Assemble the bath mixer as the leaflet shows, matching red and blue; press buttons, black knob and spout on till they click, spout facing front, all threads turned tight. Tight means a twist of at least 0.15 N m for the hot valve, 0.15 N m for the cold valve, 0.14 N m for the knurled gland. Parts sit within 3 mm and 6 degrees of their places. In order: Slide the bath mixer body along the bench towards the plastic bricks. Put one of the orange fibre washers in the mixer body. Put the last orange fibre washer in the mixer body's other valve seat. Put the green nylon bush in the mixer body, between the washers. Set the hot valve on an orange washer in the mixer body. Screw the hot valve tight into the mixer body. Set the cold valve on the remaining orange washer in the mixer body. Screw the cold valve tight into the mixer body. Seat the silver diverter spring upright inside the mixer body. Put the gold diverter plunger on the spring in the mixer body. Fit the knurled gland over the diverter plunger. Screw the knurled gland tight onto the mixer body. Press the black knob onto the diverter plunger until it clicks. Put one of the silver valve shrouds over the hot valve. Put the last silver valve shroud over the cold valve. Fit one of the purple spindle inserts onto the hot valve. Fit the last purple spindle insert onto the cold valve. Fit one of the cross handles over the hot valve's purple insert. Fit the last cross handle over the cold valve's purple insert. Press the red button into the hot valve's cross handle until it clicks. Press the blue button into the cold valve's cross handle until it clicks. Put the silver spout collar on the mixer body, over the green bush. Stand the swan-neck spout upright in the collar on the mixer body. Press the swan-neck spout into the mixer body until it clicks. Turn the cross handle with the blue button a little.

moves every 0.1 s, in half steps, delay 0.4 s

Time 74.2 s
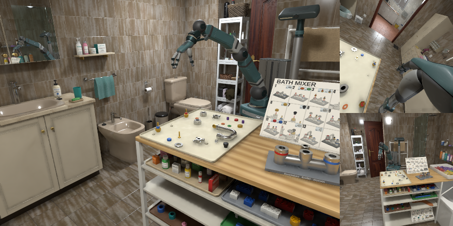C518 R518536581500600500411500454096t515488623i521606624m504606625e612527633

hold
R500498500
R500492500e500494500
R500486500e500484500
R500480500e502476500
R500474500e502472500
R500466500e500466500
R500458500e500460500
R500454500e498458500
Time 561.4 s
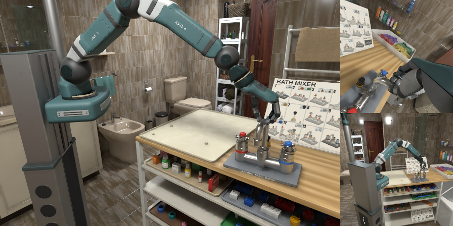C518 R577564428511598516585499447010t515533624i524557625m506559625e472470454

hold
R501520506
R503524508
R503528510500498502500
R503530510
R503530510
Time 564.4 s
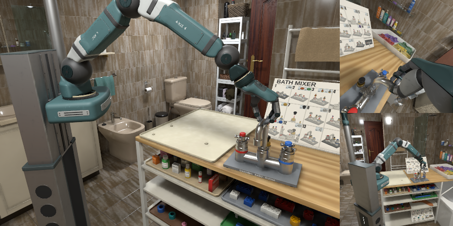C518 R577564428511598516585500448009t515534624i524558625m506559625e472469454

Rt500496500i500504500m500503500
Rt500494500i500506500m500505500
Rt500492500i500508500m500507500
Rt500495500
Rt500498500m500503500
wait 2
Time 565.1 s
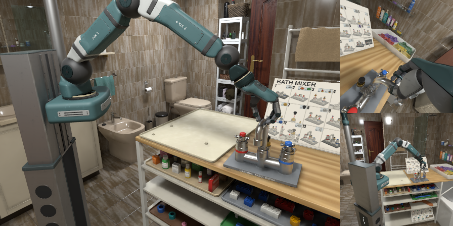C518 R577564428511598516585500448017t515530624i524562625m507563625e472469454

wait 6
R500508502
R500516502
hold
R498506500
hold
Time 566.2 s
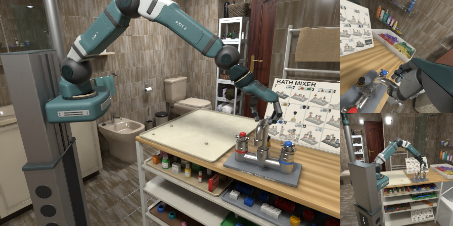C518 R577564428511598516585500447025t515527624i524566625m507567625e472470454

hold
Rt500505500i500496500m500495500
hold
Rt500505500i500496500m500495500
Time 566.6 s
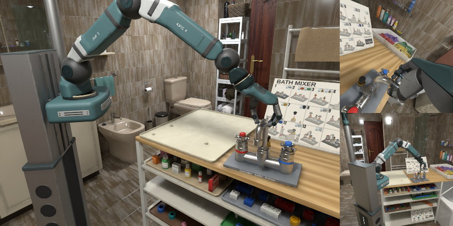C518 R577566428511598516585500448025t515527624i524566625m507567625e472470454

Rt500499500i500501500
Rt501506498i499497499m500497498
Rt501513496i499494498m499494497
Rt502518494i499491497m499492496
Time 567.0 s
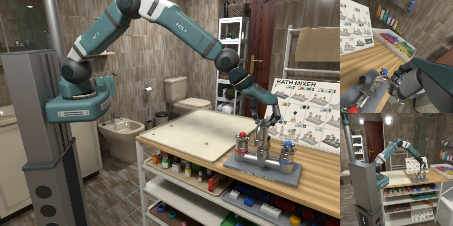C518 R577566428511598516585500448018t515530624i524564625m507563626e472470454

Ri499492498m499492497
Rm500491497
hold
hold
R500494500
R498490498
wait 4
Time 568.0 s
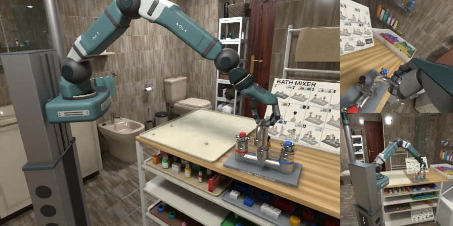C518 R577566428510598516585500448015t515532624i524563625m507562625e472470454

hold
Rt500508498i499496499m499495498
R500498500t500499500i500501500m500501500
Rt500498500i500503500m500502500
R500504500t500496500i500505500m500505500
Rt500489500i500510500m500512499
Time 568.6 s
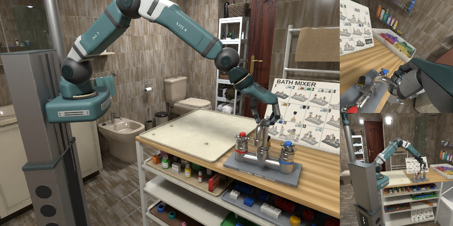C518 R576566428511598516585500447015t515532624i524562625m507562626e472470454

R500500502t500477500i500521500m500522499
R498484502t500468500i500531500m500528500
R498468500t500471500i500532499m500532500
R500458500t500478499m500522500
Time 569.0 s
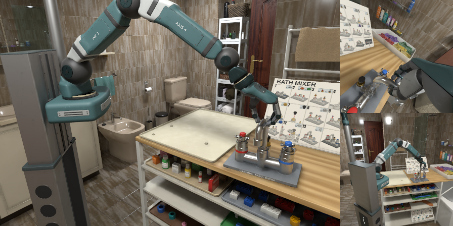C518 R577566428511598516585499447022t515529624i523566625m507566626e472470454

R500458500
R500472500
hold
hold
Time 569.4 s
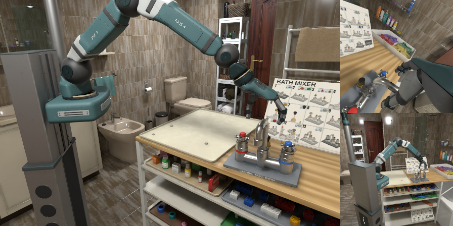C518 R576562428511598516585499447090t515495624i524601625m507600626e471469455

hold
hold
hold
Ri499500500m499493500
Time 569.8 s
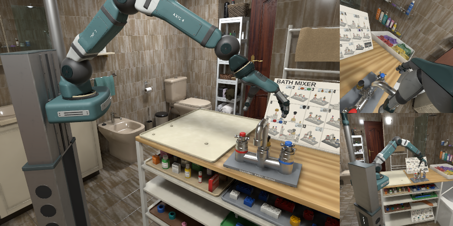C518 R576557428511598516585500447096t515488623i524606624m507606625e469466455

Ri496500500m498470495
Ri493500499m498446475
Ri493500499m500448459
Rm502469457
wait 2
Rm500499496
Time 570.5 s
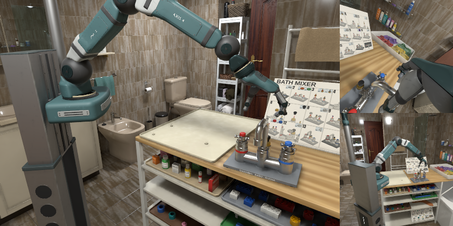C518 R576557428511598516585500448087t515488623i520606624m504575619e469467455

Rm500500498
hold
hold
R500474500t500517501i500489500
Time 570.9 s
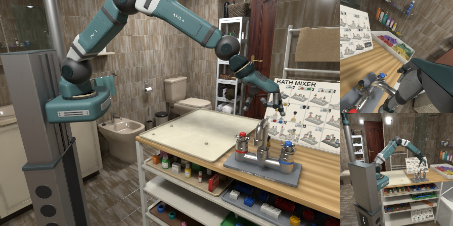C518 R576557428511598516585500447070t515488623i515602625m506544577e469467455

R502446500
R506416501t500515501i500489500
R514406499498496502500t500513500i500490500
R542424498495490506500t500514500i500488500
R570458499493486509500t500513500i500489500
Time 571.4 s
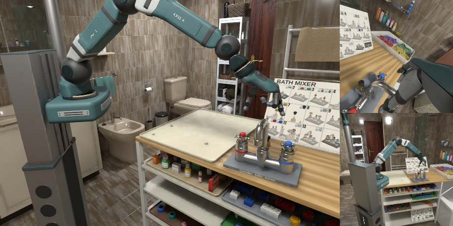C518 R577555428511598516585500447065t515491624i515600626m506544575e469466455

R580514500493484509500t500505500i500490500
R574558499493484507500t500503500i500496500m500500499
R559588498493488505500i500496500
R542598498496492502500t500503500
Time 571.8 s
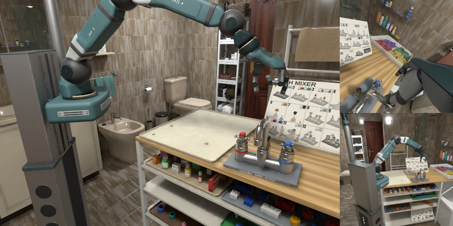C518 R580538428509598515587500450037t515511624i515583626m506544575e467464456

R528606499496494500500t500504499i500494499
R518606500498496500500t501511498i501487497m500500497
R510606501t500501500i499500500m500500501
R506598501i499504501
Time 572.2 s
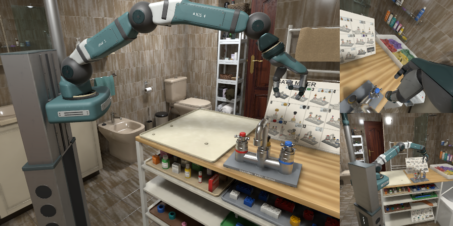C518 R595547427500599511591504460026t515518624i515575626m506544574e482484454

R502576500t499495501m500500502
R500548500
R500522500i500501500
R500508500
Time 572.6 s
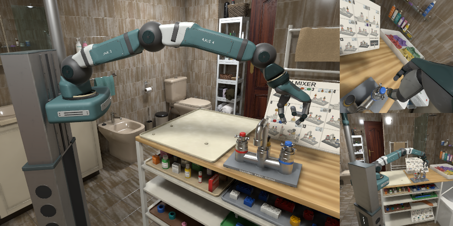C518 R599569427499600510593504462014t516525623i516566624m506544572e488498452

hold
hold
hold
hold
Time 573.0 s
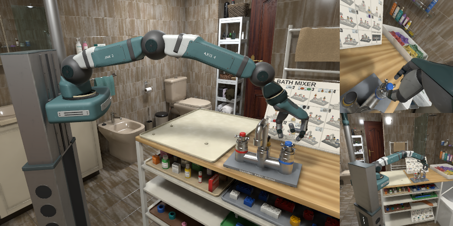C518 R599580427499600510593504462022t515521624i515573626m506544574e489504452

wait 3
R500510500
R500520500
R498524500
R498524500
R498524500
R500522498
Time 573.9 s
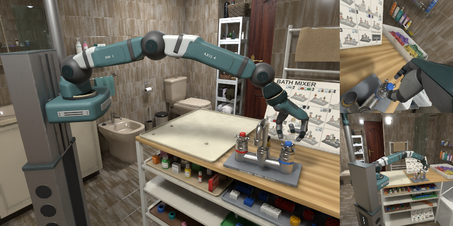C518 R600581427500600510593504462023t515521624i515573625m506544574e489504452

R500514498
hold
hold
hold
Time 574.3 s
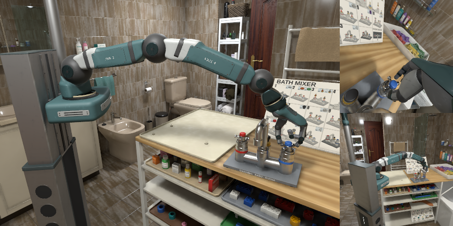C518 R599586427500600510593504462023t515521624i515573625m506544574e490507452

Rt500505500i500495500
hold
Rt500505500i500494500
Rt500504500i500494500
Rt500504500i500494500
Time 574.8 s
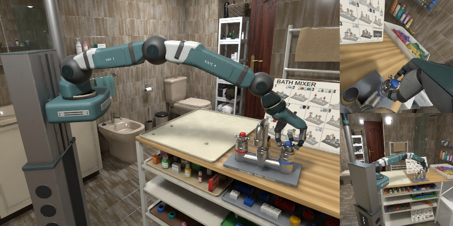C518 R599588427500600509593504462023t515521624i515573625m506544574e490508452

Rt500504500i500494500
Rt500501500i500497499
Rt500505499i501494498m500500498
Rt500508498i501492497m500500497
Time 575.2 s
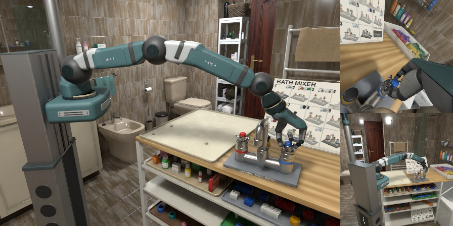C518 R599588427500600509593504462014t515526624i515567626m506543574e490508452

Rt501508498m500500497
Rt501509498i501492498m500500497
Rm500500497
Rm500500497
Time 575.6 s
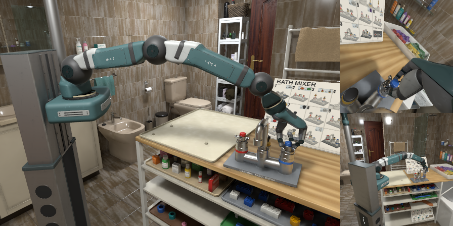C518 R599588427500600509593504462012t515527625i515565626m506544574e490508452

Rm500500497
hold
R500500502496494502500m500500497
R500500502492486503500
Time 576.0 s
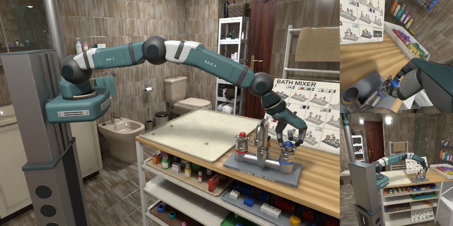C518 R599588427500600509593504462011t515528624i515564625m506544570e490508452

R502500502487478505500m500500497
R502498504483472504500t501506499i500495499m500501498
R502500504480468504500m500501499
R502500504478466504500t501505499m500500501
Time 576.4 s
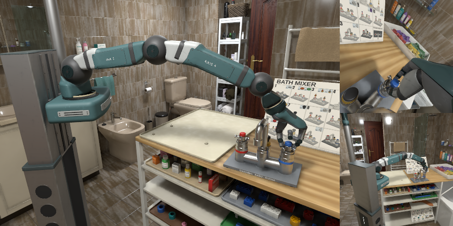C518 R599588427499600509593504464011t515528624i515564625m506544567e490508452

R500500504478466504500t501504499i501495499m500500502
R499500506478468502500m500499503
R498500504480470500500
R498500504482476498500
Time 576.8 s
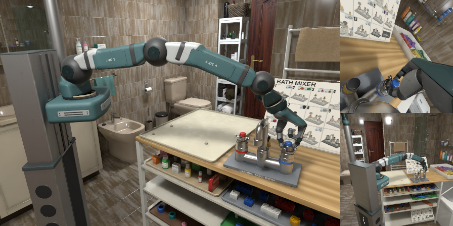C518 R599588427495600496598504481012t515528624i515565625m506545564e491509453

R498500502488484499500
hold
R500500500
hold
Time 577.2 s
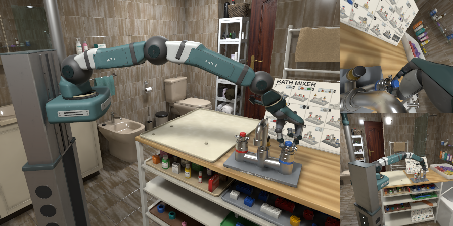C518 R599588428497598479600504504012t515527624i515565626m506544566e491508454

hold
hold
hold
hold
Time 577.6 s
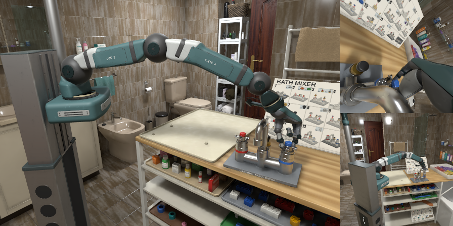C518 R599588428499597474599504511011t516527624i515565626m506543567e490506454

Rt500502500i500498500
Rt500499500i500499500
Rt500498500i500502500
Rt500496500i500504500
Rt500493500i500509500m500500502
Rt500495500i500507500m500499503
Rm500499504
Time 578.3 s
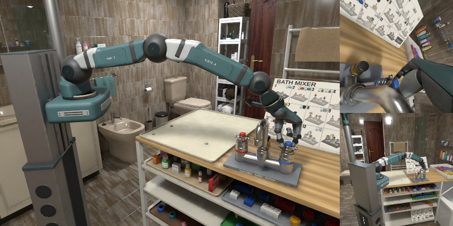C518 R599588428499597474599504510013t515526625i515565626m506543567e490506454

Rm500500505
hold
Rm500501503
hold
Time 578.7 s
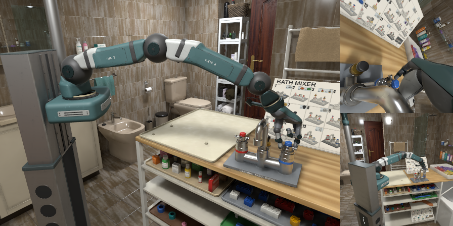C518 R599588428499597474599504510022t515521625i515573626m506543569e490506454

hold
R500498500
hold
R500492500
R500478500
R500466500502502500500
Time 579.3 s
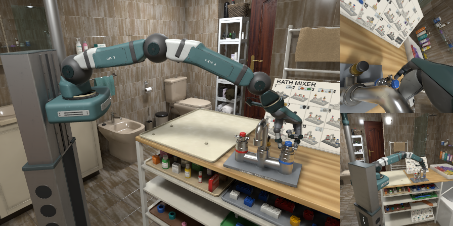C518 R599588428499597474599504510023t515520624i515574626m506543574e490506454

R500462500506508501500
R500464498512516499500
R500468496516522500500
R500472496518526500500
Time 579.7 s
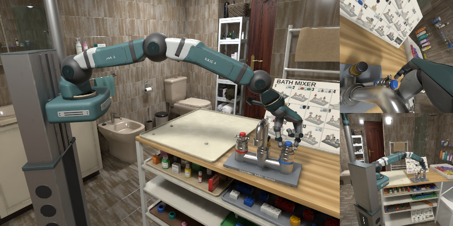C518 R599586428499597474599504510023t515520624i515574626m506543574e490505454

R500474496520528500500
R500470496518526500500
R500462496516524500500
R500456496512518499500
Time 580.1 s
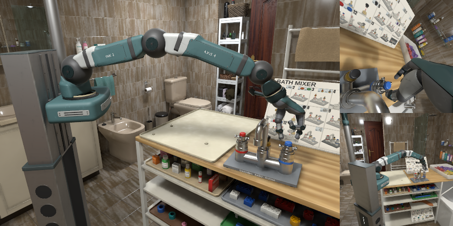C518 R599579428497598482600503501023t515520624i515574626m506543574e489502454

R500462498
R500474500
hold
hold
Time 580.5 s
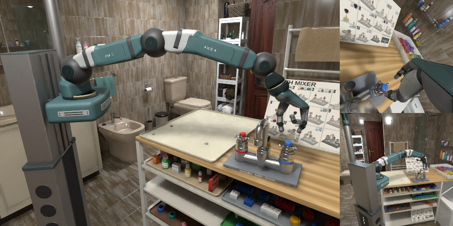C518 R599572427495600495598504482023t515520624i515574626m506543574e489501453

hold
hold
hold
hold
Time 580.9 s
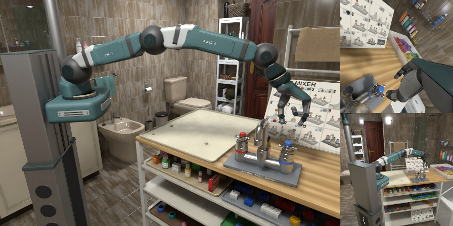C518 R599566427495600498598504479023t515520624i515574626m506543574e488500453

hold
R500476500t500489500i500511500
R498448500t500477500i500523500
R496420502t500471499i500527499
R489412509t500477498i500521497
R469428527500498498500
R443456547500496498500
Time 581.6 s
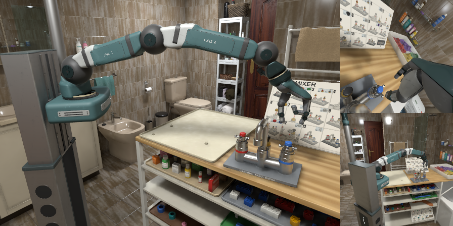C518 R600563427495600498598504479031t515515625i515580626m506544574e488499453

R422480559500496498500
R417492562502496498500
R417502566502494500500
R417504566502494500500
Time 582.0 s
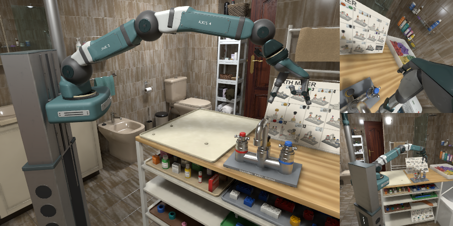C518 R595549431496600498598503480069t515489623i515602625m506544574e484488455

R417502566502494500500
R417502566502494500500
R419504564502492500500
R426504561502492500500
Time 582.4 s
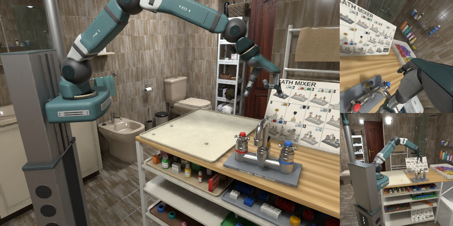C518 R578547444498600498599501483069t515488623i515601625m506544574e470466461

R443502549502494500500
R463500532
R482502516
hold
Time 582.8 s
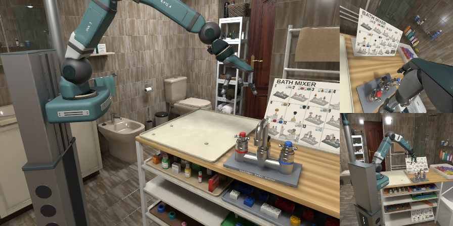C518 R562547457500600499599500488069t515488623i515601625m506544574e457454467

hold
hold
hold
hold
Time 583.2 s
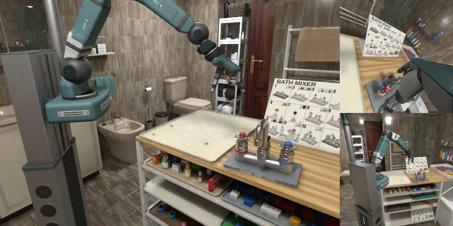C518 R555547463500600500600500490069t515488623i515601625m506544574e450450470

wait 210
Ri501504499m500500502
Ri502504499m499502516
Ri504504499m498516537
Ri505502500m498549546
Rm499558533
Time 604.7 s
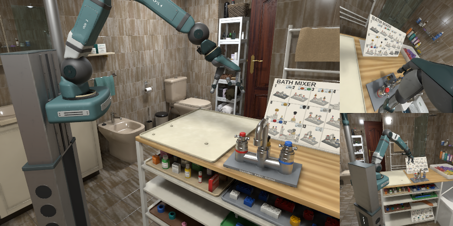C518 R555548463500600500600500490069t515488623i515601625m506544574e450450470

Rm500541513
Rm500521501
Rm500509500
hold
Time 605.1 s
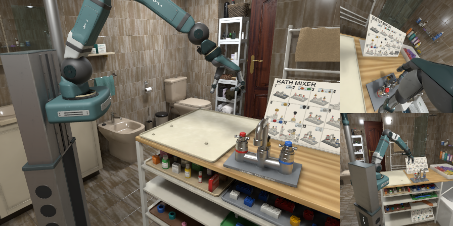C518 R555548463500600500600500490085t515488623i520605624m504572620e450450470

hold
hold
hold
hold
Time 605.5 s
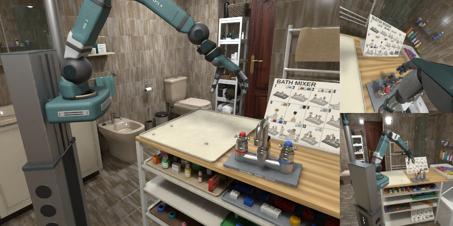C518 R555548463500600500600500490096t515488623i521606624m504605625e450450470

hold
hold
hold
hold
